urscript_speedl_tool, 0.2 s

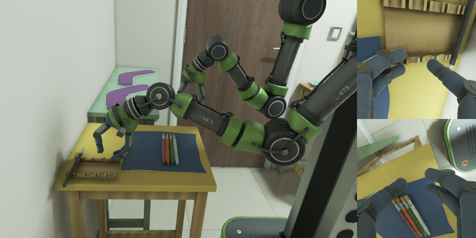R 79 356 944, 0 100 0, 97 0 -24, 23, tips 0 -21 145, 12 19 146, -12 19 146. L -175 417 655, -36 93 -3, -93 -36 -6, 28, tips 0 23 146, 12 -22 147, -12 -22 146. Base. Camera 465, 3 41 91, 100 -8 0

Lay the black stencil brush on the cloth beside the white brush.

speedl(in_tool([0.000, 0.000, 0.000, 0.00, 0.00, 0.00]), a=5) # right
rq_move(207) # right
set_thumb([0.000, 0.000, 0.000]) # right
set_index([0.000, 0.000, 0.000]) # right
set_middle([0.000, 0.000, 0.000]) # right
speedl(in_tool([0.075, 0.182, 0.086, 0.08, -0.01, 0.01]), a=5) # left
rq_move(199) # left
set_thumb([0.000, 0.000, 0.000]) # left
set_index([0.000, 0.000, 0.000]) # left
set_middle([0.000, 0.000, 0.000]) # left
set_base([0.000, 0.000, 0.00])
